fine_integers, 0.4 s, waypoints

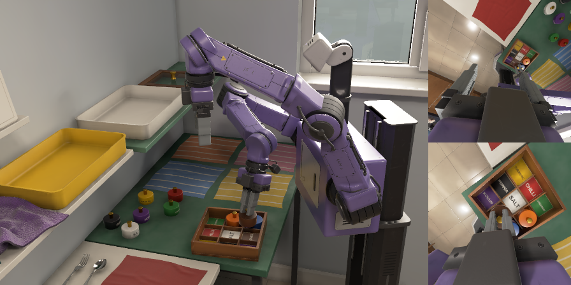R 337 56 894, 25 23 -94, 69 -73 0, 15. L 474 215 1231, 0 0 -100, 0 -100 0, 94. Base. Camera 557 1340 1709, -9 -91 -41, -99 11 -3
33679,5632,89403,-27638,-10981,-4940,1456,47365,21467,123108,31407,3,12,9400,0,0,0

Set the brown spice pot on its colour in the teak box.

32708,5944,87803,-27602,-11061,-4977,0,47412,21418,123027,31410,7,18,9400,17,0,6
